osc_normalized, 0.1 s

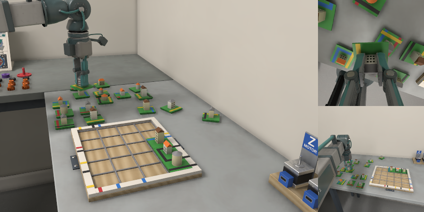R 628 129 100, 0 1 -100, 48 -88 -1, 16. Base. Camera 522 -851 404, 34 86 -38, 93 -35 2

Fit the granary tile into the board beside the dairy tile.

[0.069, -0.129, 0.000, 0.004, 0.001, 0.133, 1.00, 0.000, 0.000, 0.000]
